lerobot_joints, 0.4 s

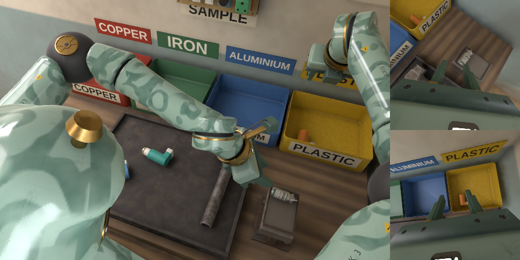R joints 119 26 -100 57 -110 82 -2, 733 -222 247, 51 8 -86, 17 -99 1, 49. L joints 121 -1 -106 97 -116 52 36, 470 -176 144, 34 -50 -79, -86 -52 -4, 40. Torso joints 263. Base. Camera 86 -189 711, 58 29 -76, 45 -89 0
{"right_j1.pos": 119.1, "right_j2.pos": 26.5, "right_j3.pos": -99.7, "right_j4.pos": 56.7, "right_j5.pos": -110.3, "right_j6.pos": 81.5, "right_j7.pos": -2.1, "right_grip.pos": 44, "left_j1.pos": 120.7, "left_j2.pos": -1.3, "left_j3.pos": -106.3, "left_j4.pos": 96.9, "left_j5.pos": -115.8, "left_j6.pos": 52.1, "left_j7.pos": 35.8, "left_grip.pos": 36, "t1.pos": 263.3, "forward.pos": 0.0, "left.pos": 0.0, "turn_left.pos": 0.0}

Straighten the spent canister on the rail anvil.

{"right_j1.pos": 119.1, "right_j2.pos": 26.5, "right_j3.pos": -99.6, "right_j4.pos": 56.7, "right_j5.pos": -110.3, "right_j6.pos": 81.5, "right_j7.pos": -2.1, "right_grip.pos": 44, "left_j1.pos": 116.2, "left_j2.pos": -0.3, "left_j3.pos": -102.2, "left_j4.pos": 89.4, "left_j5.pos": -96.6, "left_j6.pos": 50.6, "left_j7.pos": 0.7, "left_grip.pos": 36, "t1.pos": 263.3, "forward.pos": 0.1, "left.pos": 0.0, "turn_left.pos": 0.0}
